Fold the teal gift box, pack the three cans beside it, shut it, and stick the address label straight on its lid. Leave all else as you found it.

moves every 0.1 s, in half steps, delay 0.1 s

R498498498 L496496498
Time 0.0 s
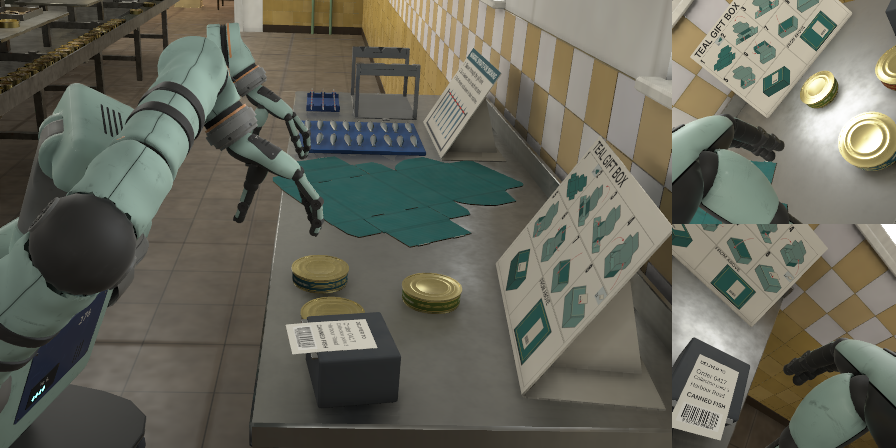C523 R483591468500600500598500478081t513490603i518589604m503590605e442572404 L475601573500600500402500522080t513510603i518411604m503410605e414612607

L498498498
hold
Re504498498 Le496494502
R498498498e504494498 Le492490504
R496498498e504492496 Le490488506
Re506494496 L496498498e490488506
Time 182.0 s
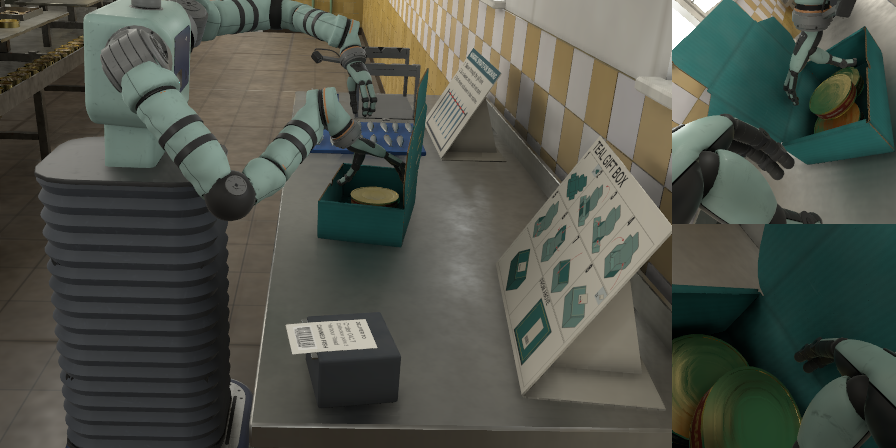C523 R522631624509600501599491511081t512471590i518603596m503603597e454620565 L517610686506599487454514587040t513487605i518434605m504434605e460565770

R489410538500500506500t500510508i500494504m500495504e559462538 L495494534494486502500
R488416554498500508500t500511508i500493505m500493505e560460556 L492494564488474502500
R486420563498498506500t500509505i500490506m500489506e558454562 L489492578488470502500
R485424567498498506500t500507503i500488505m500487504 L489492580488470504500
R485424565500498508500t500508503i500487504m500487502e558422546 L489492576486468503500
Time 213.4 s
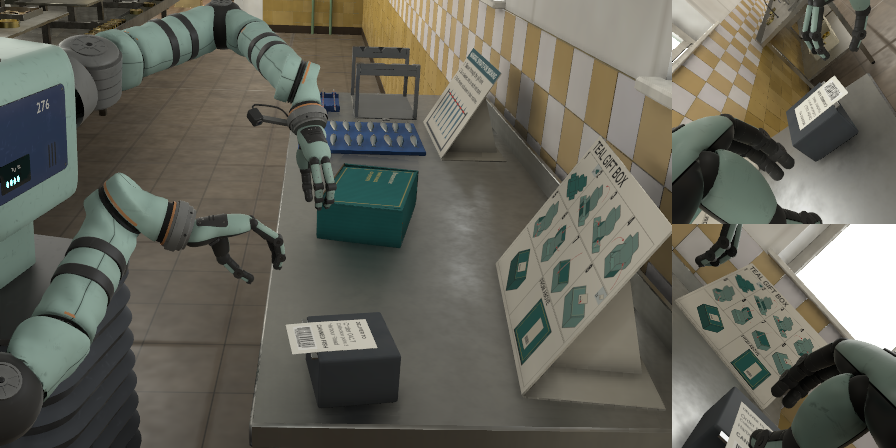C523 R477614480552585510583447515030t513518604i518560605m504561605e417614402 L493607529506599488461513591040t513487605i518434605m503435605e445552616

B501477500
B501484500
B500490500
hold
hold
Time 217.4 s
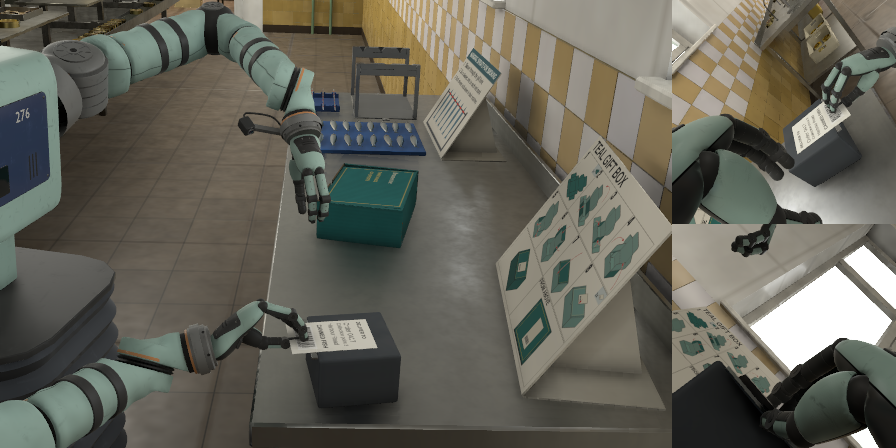C523 R490634469589542516539410519000t513534604i518546606m504545605e408621392 L491607516505599487461514591040t513487605i518434605m503435605e443552604

R496496502 L500498500
R492478500 L508496498502504500500
R486456497m497489494 L518494497506508502500
R476432495e503480478 L520492495506508502500
R470416493e507476478 L520490493506508500500
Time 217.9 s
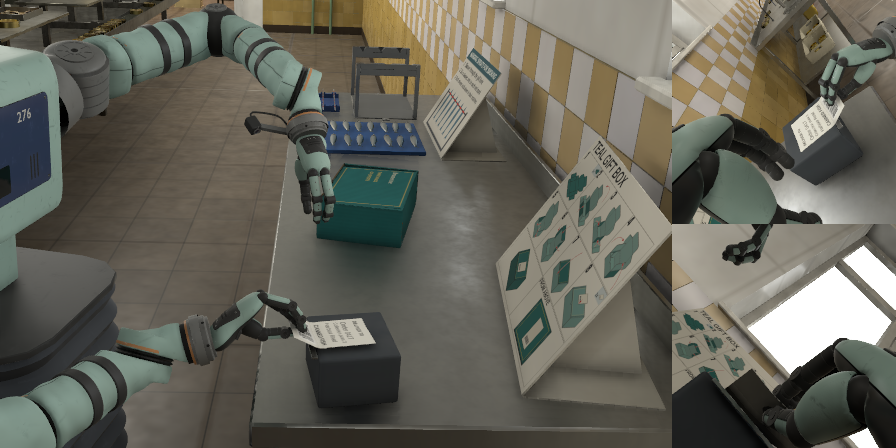C523 R489629469589542516539410519000t512536603i517542605m506543604e408620391 L494607516504599489464511592040t513487605i518434605m503435605e445553603

R472410495500504498500e507480484 L522490495506508500500
R478412501500508498500e514490503 L522492497506508502500
R499430516500518500500e525510537 L524494497506508502500
R521454529500528500500e533528573 L524496497504508500500
R535474535500532498500 L524494499504508500500
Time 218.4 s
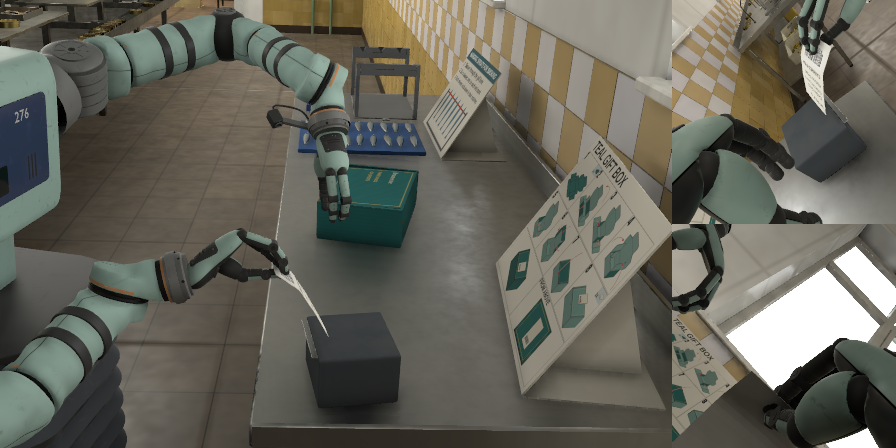C523 R484608469590543510541410516000t512536603i517542605m503543605e412617391 L500606515502600495471506596040t513487605i518434605m503435605e451554597

R543490536500532498500 L522494499506508502500
R545498536500534500500 L522492497506508500500
R541500532500532500500 L520492495506508500500
R523498519500518498500 L510494494
R504498506500506498500
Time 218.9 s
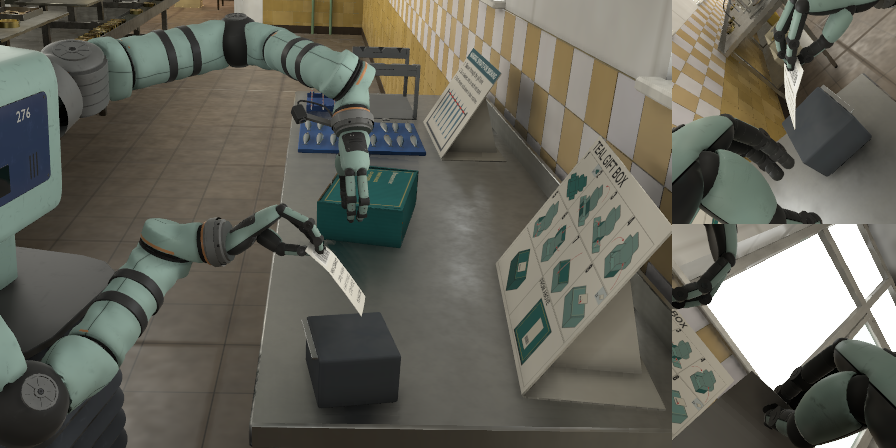C523 R496605478589543482544410503000t512536603i517542605m503543605e419624417 L508605515500600499479501598040t513487605i518434605m503435605e456556592

hold
Rt507526485
hold
hold
B500502500
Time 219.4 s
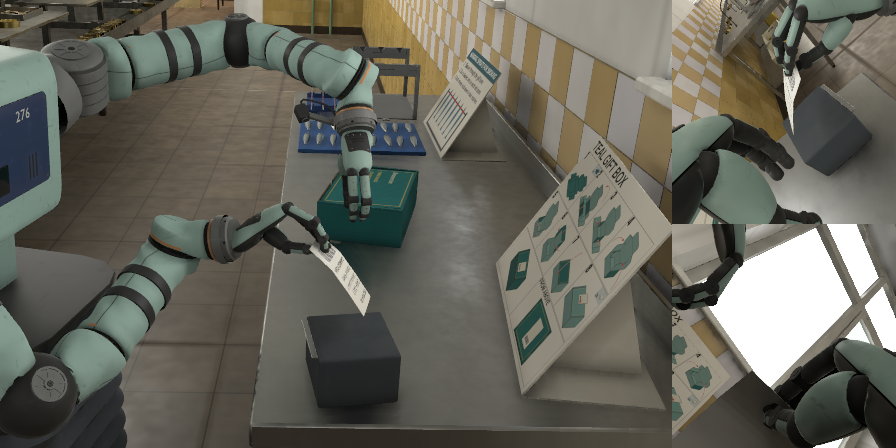C523 R497605479588542480543410502000t512536603i517542605m503543605e420624420 L508605515500600500479500598040t513487605i518434605m503435605e456556591

B500507500
R498496500 B499514500
B499522500
B498530500
B498537501
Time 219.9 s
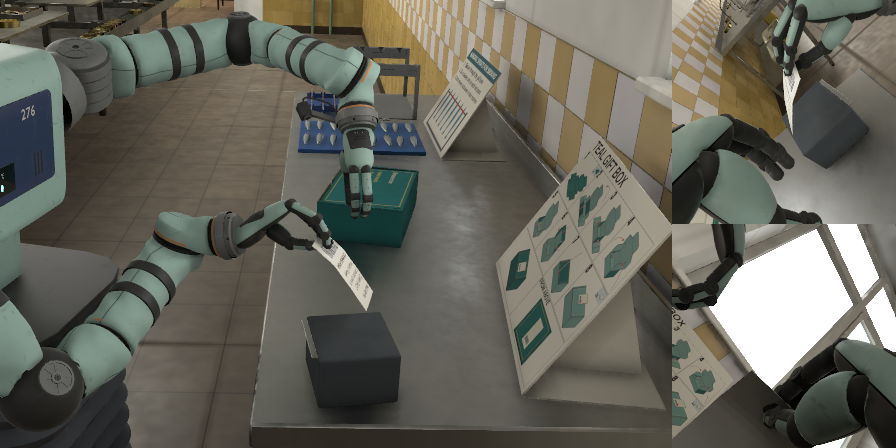C523 R498605483589542480543410501000t512536603i517542605m503543605e421624426 L509605519500600500479500598040t513487605i518434605m503435605e457556597

B498543501
B497549500
B497554500
B497558501
B497562501
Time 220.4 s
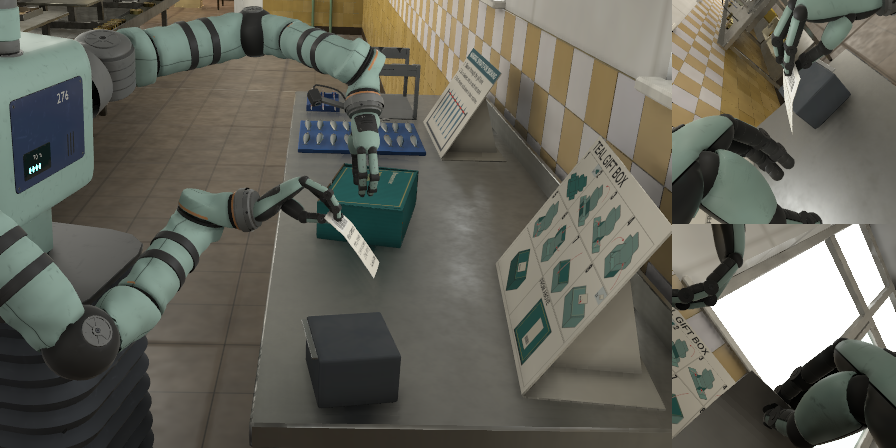C523 R502605509589542480543410502000t512536603i517542605m503543605e424624450 L513605545500600500479500598040t513487605i518434605m503435605e461556622

Rm501488493 B496566501
B496568501
B496569501
B496569501
B496569501
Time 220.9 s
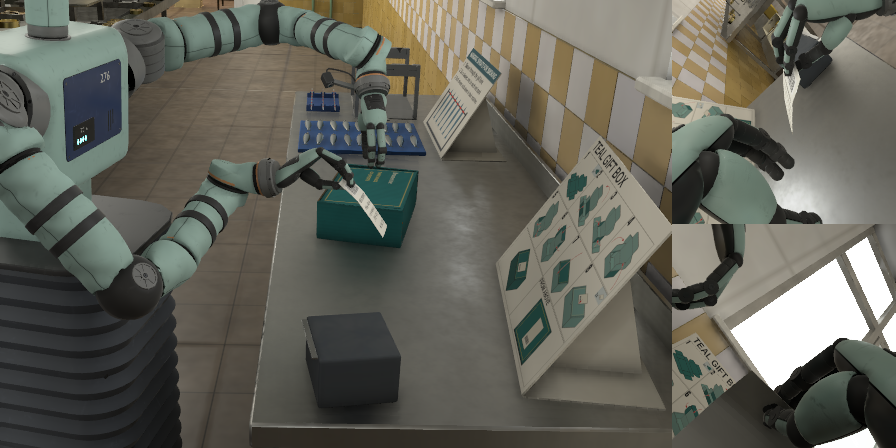C523 R507605547589542480543410502000t512536603i517542605m504543605e430624487 L518605583500600500479500598040t513487605i518434605m503435605e465556659

B497568501
B497566500
B497563500
B497559501
B497554501
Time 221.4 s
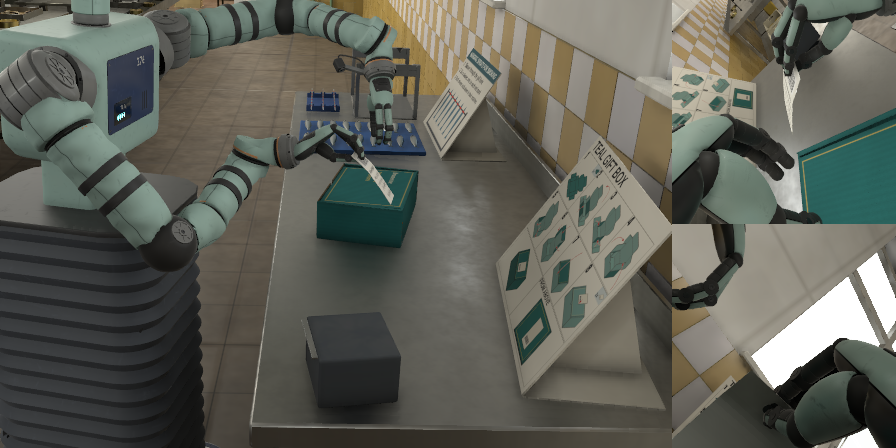C523 R513605584589542480543410502000t512536603i517542605m504543605e436624524 L523605620500600500478500598040t513487605i518434605m503435605e471556696

B497549501
B497543500
B498537500
B499530501
B499523500
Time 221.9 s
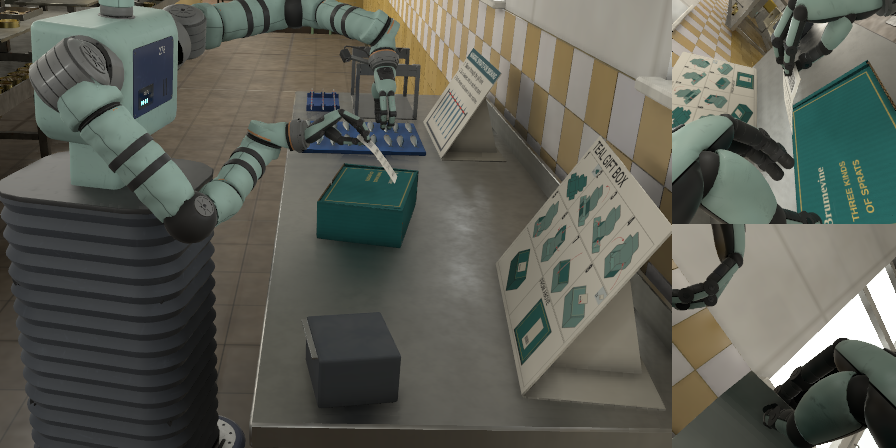C523 R516605610589542480543410502000t512536603i517542605m504543605e439624550 L527605646500600499478500598040t513487605i518434605m503435605e474556722

B499515500
B499508500
hold
hold
hold
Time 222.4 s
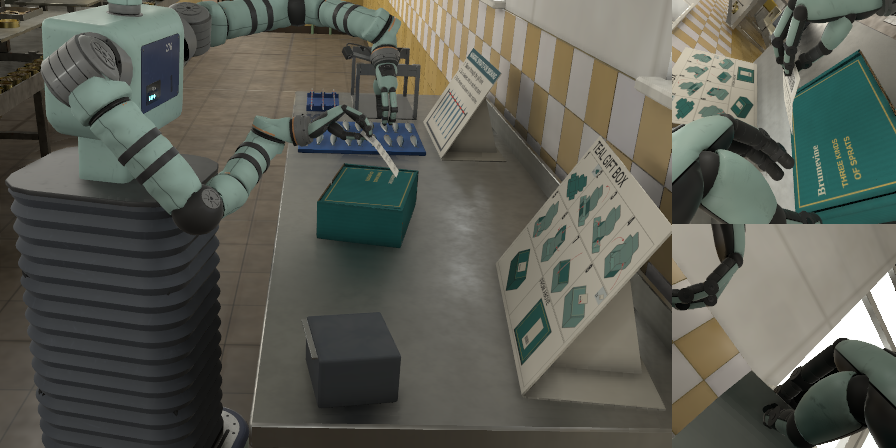C523 R517605618589542481543410502000t512536603i517542605m504543605e440624557 L528605654500600500478500598040t513487605i518434605m503435605e475556729

hold
hold
hold
hold
hold
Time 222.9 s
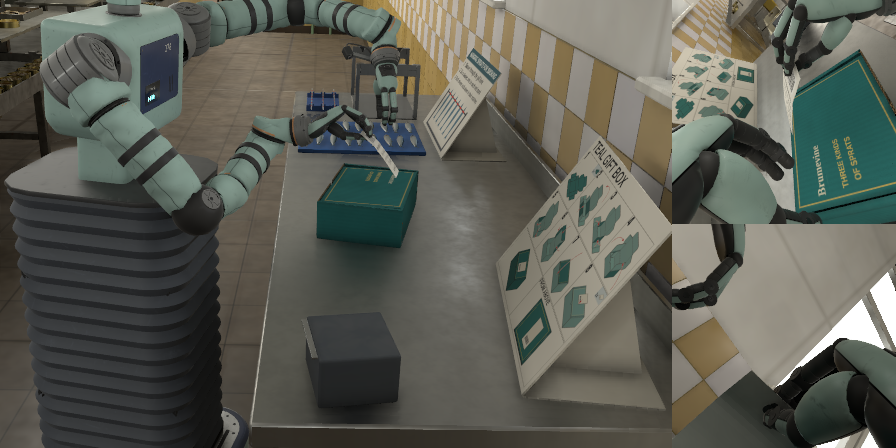C523 R517605618589542481543410502000t512536603i517542605m504543605e440624557 L528605654500600500478500598040t513487605i518434605m503435605e475556729

hold
R498500498502502500500 L498498496
R500520500512506496500 L503504486500504500500
R500538500522512495500i498479488m500487492 L505510474500508500500
R498536500516510497500 L505512468500510500500
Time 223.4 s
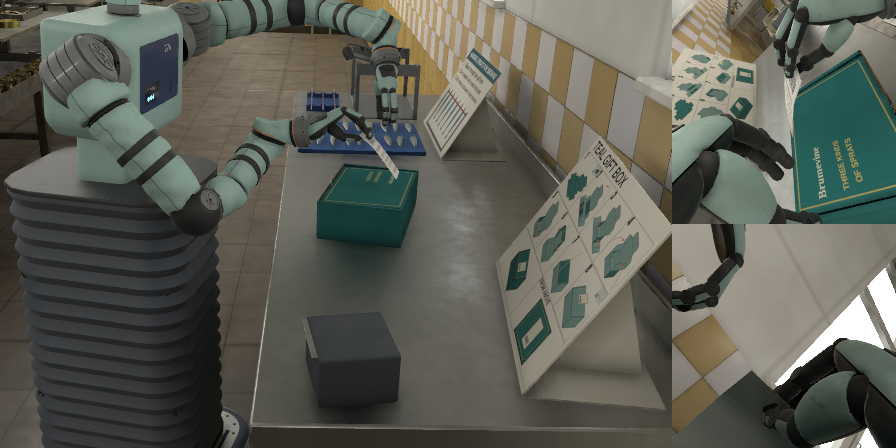C523 R517607617589542480542409498000t512536603i517542605m504543605e439626559 L528605652500600500479500598040t513487605i518434605m503435605e476556728

R498524498 L507512468500510498500
R498514498 L507512466500510498500
R496512498 L505512466500510500500
R494512498 L505512466500510500500
R492512500 L507512468500510498500
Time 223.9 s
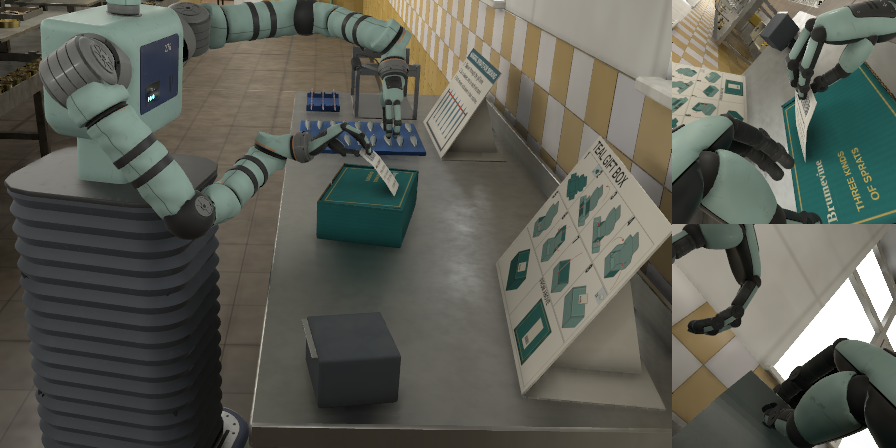C523 R518614618589542479540409489000t513536603i518542605m505543605e436629562 L531610643499600500489500599040t513487605i518434605m503435605e482561720

R490514500502500502500 L507512468500510498500
R490516500502500504500m499486491 L505512468500510500500
R490514500502500506500e498502498 L505512468500508500500
R490516500502500508500 L505512462500508498500
R488520502504500512500t507525485 L494520438
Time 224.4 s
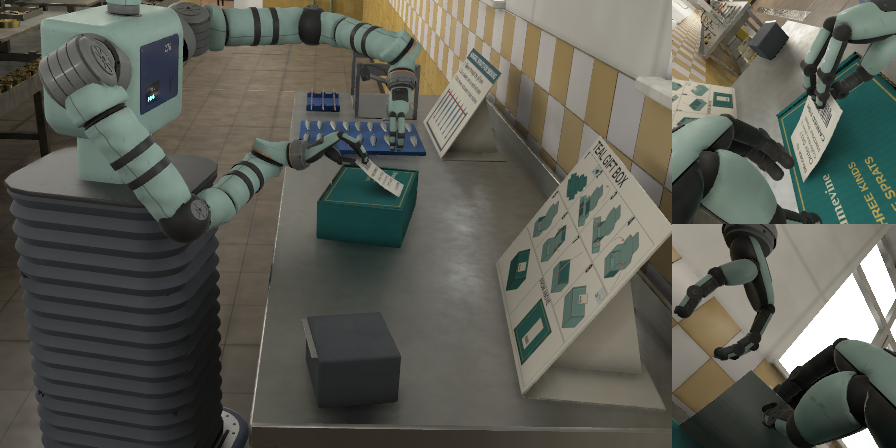C523 R516619618587545480543410488000t513536603i518542605m505543605e434630563 L533614635499600500498500600040t513487605i518434605m503435605e486565711

R486524501503500516500 L483528415e520512437
R486524499503500520500 L479540415
R486522499505500520500 L481552431500500498500
R490512502504498512500 L487558461
L494550488
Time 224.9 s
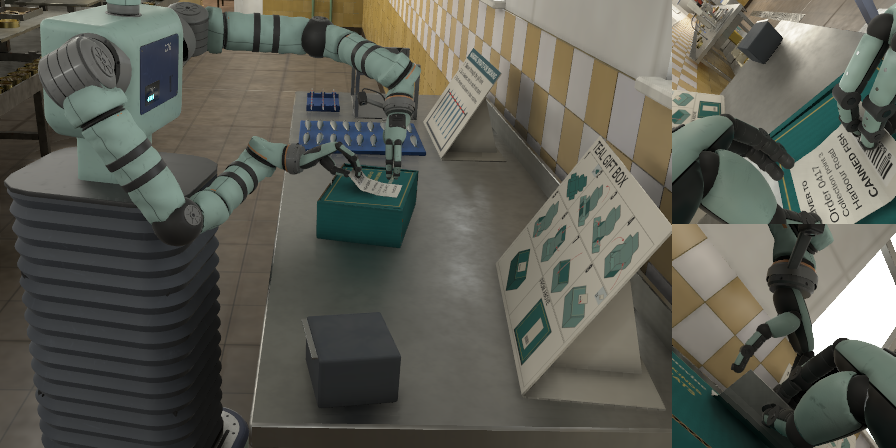C523 R513627618579558482556419485000t513536603i518542605m505543604e430633564 L530625616500600500501500600040t513487605i518434605m503435605e490570696

L496528500
L496512502
L498512502t500499500
hold
Rt505520490i498484492m500490494 Li501500500
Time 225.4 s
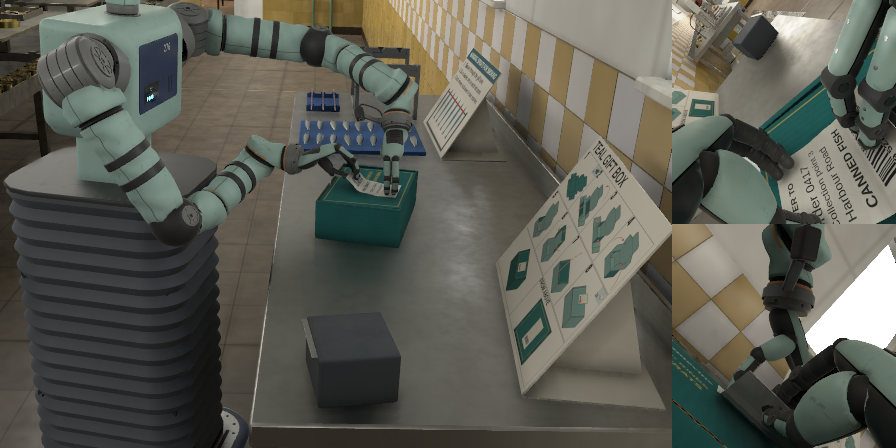C523 R512627619578560483558420486000t513536603i518542605m505543604e430633564 L530630614500600500501500600040t512488605i517434605m503435605e490574695

Rt501507498i499494498m500496498 Lm500499501
Rt500499500i500501500m501500500 Lt500498500
Rt500499500i500501500m502501500
Rt500499500i500502500m501502500
Rt500498500i500502500m500503500
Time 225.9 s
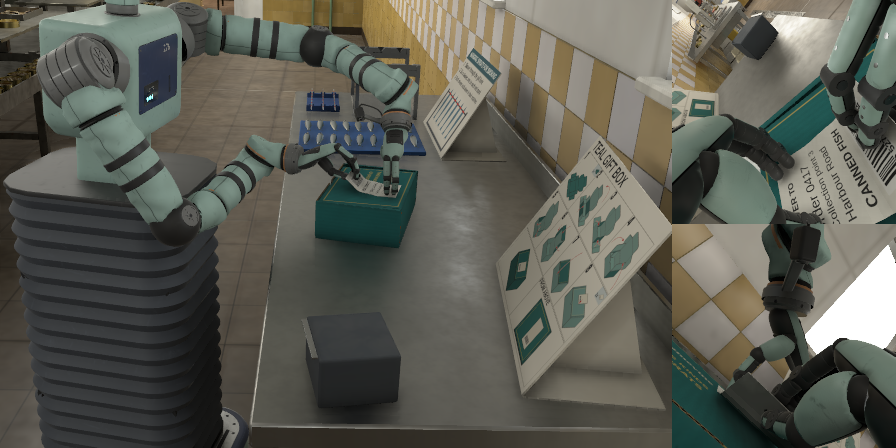C523 R512627619578560483558420486000t513534603i518544605m504544605e430633564 L530630614501600500501500600040t512488605i518434605m503435605e490574695

Rt500494500i500507500m501506500 Lt501498500
Rt500491501i500508500m500507501 Lm501499501
Rt500490501i500507500m499506501 Lt501497500
Rt500491501 Li500501500
Rm499502500
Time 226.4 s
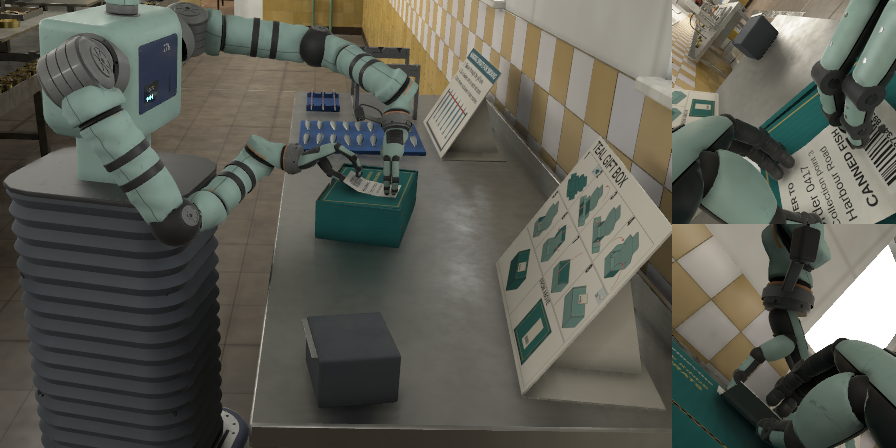C523 R512627619578560483558420485011t513527604i518551605m505551605e430633564 L530630614501600499501500600040t513488605i518434605m504435605e490574695

Rt501496500 Lt500497500m500499502
R498496500
R486494501t501499500
R472494505t500501500i500501500m500501500 Li499501501
R458492502500502502500t500503500 Li499500500
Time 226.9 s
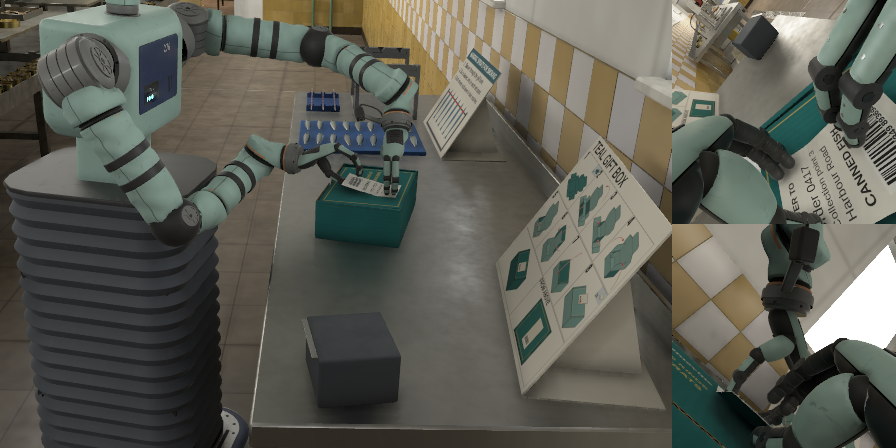C523 R511627619578560483558420485021t513520604i518553605m503553605e429633564 L530630614501600499501501600040t513488605i518435605m504435605e490574695

R454490490500502506500t499501500i500504500m500504500e476512491 L498508502t500496500
R468490455503500516500i500504500m500504500e477508463 L498496502m500498501
R485488417505498526500t500499500e476506443 L492484502
R498484402505498530500t500495500i500506500m500506500e480502441 L460482506t500501500
R506478402505500532500t500498500i500502500m500502500e490496454 L431490513t500502500m500501499
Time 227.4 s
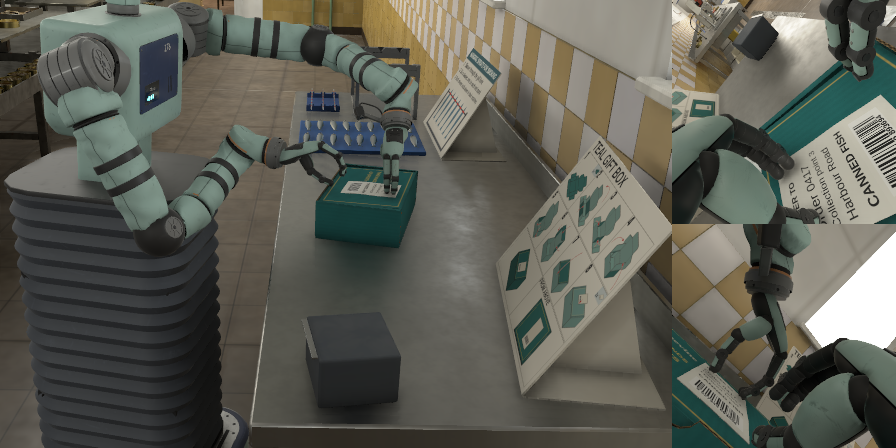C523 R502625610571569485567428484024t513521604i518557605m503557605e422636557 L529629614500600500501500600037t513484605i517435605m504433606e490573695

R515468411507500532500t500493500i500507500m500507500e505490470 L447510512
R527462417507500532500t500498500i500502500m500502500e523484485 L478524505t500502500
R539462417507500534500t500493500i500507500m500507500e536480497 L496520502
R541462418507502534500t500498500i500502500m500501500e546476504 L500508502i501499500
R541464418507502534500t500493500i500506500m500506500 L500494502
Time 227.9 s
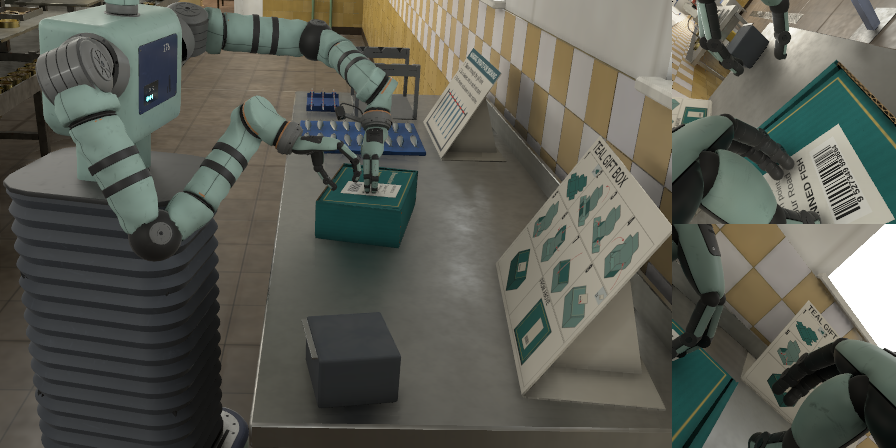C523 R507618585545589491587454481037t513515604i518564605m503564605e425633550 L520631616501600500501500600039t513486604i517435605m503435605e489572702

R537464425505500530500t500489500i500510500m500510500 L494480504
R520474457503500518500t500485500i500514500m500514500 L462478509
R502488488t500489500 L429490515e491476534
L446508512e493492522
L478522505e500512500
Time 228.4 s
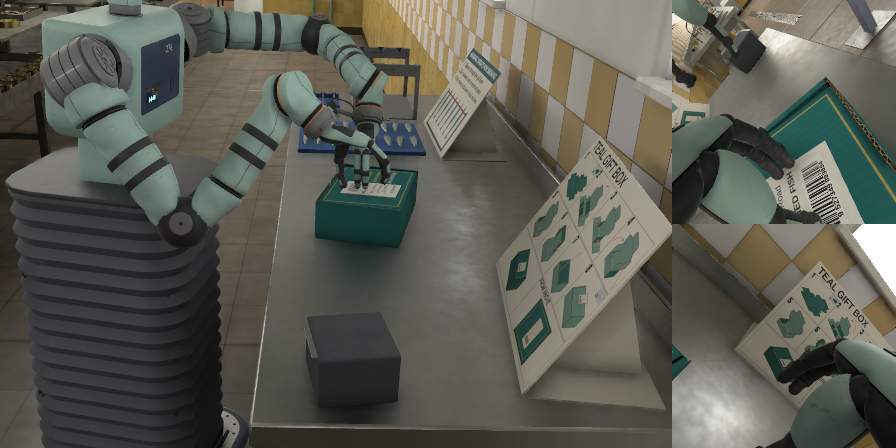C523 R514612570525597495594475479067t512500605i518579606m503579606e435627552 L513629618501600500501500600040t513487605i518434605m504434605e487568707

L496520500
hold
hold
L500506500t499499500i499500500
hold
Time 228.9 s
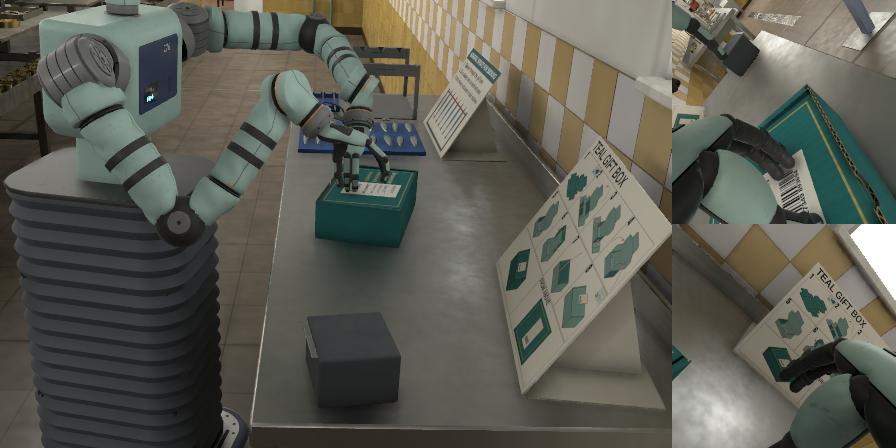C523 R514612570525597495594474479070t512498604i518580606m503580605e435627552 L510631618500600500501500600040t513488605i518435605m504435605e487569707

hold
R500498500 Lt499498500
R502498500 Li500499501
Lm499498502
hold
Lt499498500
hold
L500496500i500498500m500497501
